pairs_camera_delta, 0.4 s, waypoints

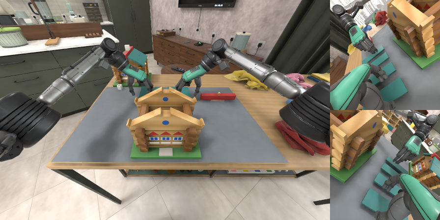R 114 -81 547, 0 73 68, -100 0 0, 57, tips 15 11 124, 24 83 125, 7 83 125, -10 40 66, -22 39 59. L -120 -83 546, -1 73 68, -100 0 -1, 57, tips 14 -11 124, 23 -83 126, 6 -83 125, -10 -40 66, -21 -39 60. Base. Head 0 29. Camera 377, 0 -73 -68

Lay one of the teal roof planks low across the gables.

R: position x=+0 y=+0 z=+0 rotation rx=+0.0 ry=+0.1 rz=+0.0 grip=-1 thumb thumb_x=+0 thumb_y=+0 thumb_z=+0 index index_x=+0 index_y=+0 index_z=+0 middle middle_x=+0 middle_y=+0 middle_z=+0 ring ring_x=+0 ring_y=+0 ring_z=+0 little little_x=+0 little_y=+0 little_z=+0 | L: position x=+0 y=+0 z=+0 grip=-1 thumb thumb_x=+0 thumb_y=+0 thumb_z=+0 index index_x=+0 index_y=+0 index_z=+0 middle middle_x=+0 middle_y=-1 middle_z=+0 ring ring_x=+0 ring_y=+0 ring_z=-1 little little_x=+0 little_y=+0 little_z=+0 | base forward=+27 left=+0 turn_left=+0.0 | head pan=-0.1 tilt=+0.1
